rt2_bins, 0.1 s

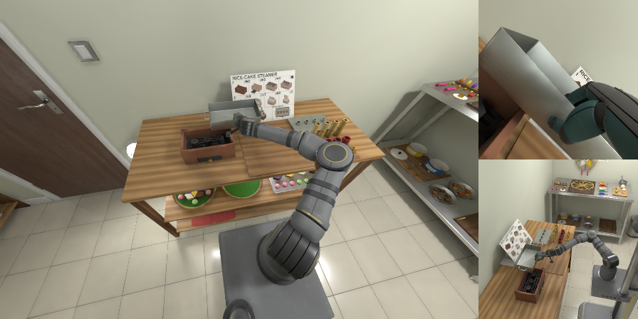R 654 24 172, 41 0 -91, 91 0 41, 0, tips 16 41 99, 19 55 107, 4 49 107. Base. Camera 14 143 711, 61 -13 -79, -20 -98 0

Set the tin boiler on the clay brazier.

0 123 146 129 128 128 128 255 128 128 128 128 128 128 128 128 128 128 128 128
